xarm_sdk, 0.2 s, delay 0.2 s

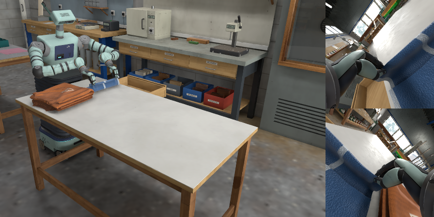R 621 -98 869, 29 0 -96, 96 0 29, 0, tips 15 37 102, 18 48 105, 5 45 104. L 622 132 869, 29 0 -96, -96 1 -29, 0, tips 15 -35 103, 18 -48 105, 7 -46 104. Base. Camera 2297 -1364 1575, -56 72 -40, 78 63 3
right.set_servo_cartesian([621.4, -98.3, 868.6, 163.4, -0.1, 90.1])
right.set_gripper_position(0)
right.move_thumb(14.8, 36.6, 102.3)
right.move_index(18.4, 48.5, 105.2)
right.move_middle(4.9, 45.4, 103.8)
left.set_servo_cartesian([621.6, 132.0, 869.4, -163.2, 0.1, -90.3])
left.set_gripper_position(0)
left.move_thumb(15.2, -35.2, 102.8)
left.move_index(17.7, -47.6, 105.5)
left.move_middle(6.9, -46.3, 104.4)
base.move(0.0, 0.0, 0.0)

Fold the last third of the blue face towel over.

right.set_servo_cartesian([599.0, -97.5, 868.0, 158.1, 0.1, 90.2])
right.move_thumb(17.9, 65.2, 84.2)
right.move_index(16.0, 24.0, 91.9)
right.move_middle(4.5, 36.0, 98.5)
left.set_servo_cartesian([599.3, 131.1, 868.8, -158.4, -0.2, -90.3])
left.set_gripper_position(2)
left.move_thumb(17.7, -65.5, 84.4)
left.move_index(15.7, -23.6, 91.9)
left.move_middle(4.5, -34.9, 98.4)
base.move(0.0, 0.1, 0.0)
